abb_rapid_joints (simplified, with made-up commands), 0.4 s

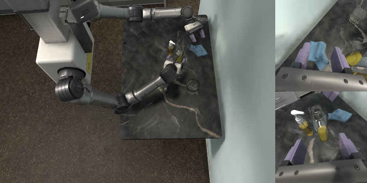R joints 24 -5 -21 92 46 -71 137, 555 64 137, 31 80 -50, 93 -36 0, 78. L joints 45 22 -23 56 80 -68 114, 702 224 120, 37 -73 -57, -89 -45 -1, 52. Torso joints 332. Base. Camera 472 -687 1464, -10 38 -92, 99 0 -11
T_ROB_R: MoveAbsJ [23.8,-4.6,-21.0,91.8,45.6,-70.8,136.8], v10, fine, tool0;
T_ROB_R: g_MoveTo 78.5;
T_ROB_L: MoveAbsJ [45.5,21.9,-22.6,55.7,80.1,-67.8,113.5], v10, fine, tool0;
T_ROB_L: g_MoveTo 51.7;
Set_torso [332.4];
Set_base [0.0,0.0,0.0];

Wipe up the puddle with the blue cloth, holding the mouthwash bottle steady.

T_ROB_R: MoveAbsJ [22.8,-2.1,-19.3,97.6,47.3,-74.7,138.7], v100, fine, tool0;
T_ROB_R: g_MoveTo 90.0;
T_ROB_L: MoveAbsJ [45.0,24.9,-21.5,61.2,80.7,-70.7,117.3], v100, fine, tool0;
T_ROB_L: g_MoveTo 59.9;
Set_base [0.0,0.1,0.0];
